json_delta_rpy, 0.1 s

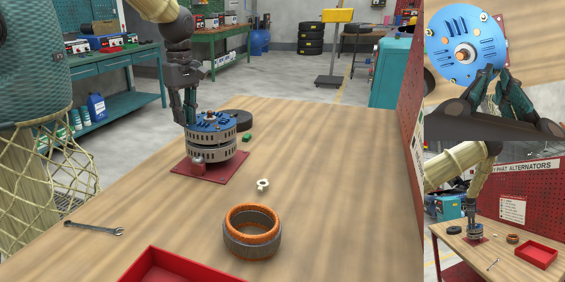R 651 -219 150, 0 -1 -100, -77 -63 0, 17. Camera 802 -954 424, -10 90 -42, 100 9 -4

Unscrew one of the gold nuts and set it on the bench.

{"arm": {"position": {"x": -1.7, "y": -1.7, "z": 0.4}, "rotation": {"roll": -0.1, "pitch": 0.2, "yaw": 9.6}, "grip": 0.07}}
